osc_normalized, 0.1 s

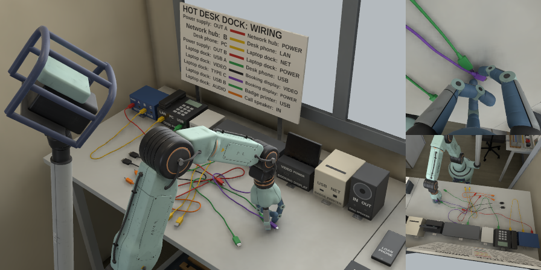R 455 -98 17, 1 -9 -100, 7 -99 9, 29, tips 0 28 102, 16 10 147, -17 10 147. Base. Camera -501 -759 1179, 59 56 -58, 65 -76 -7

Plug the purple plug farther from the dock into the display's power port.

[0.000, 0.000, 0.000, 0.000, 0.001, 0.005, 0.60, 0.000, 0.000, 0.000, 0.000, 0.000, 0.000, 0.000, 0.000, 0.000, 0.000, 0.000, 0.000]
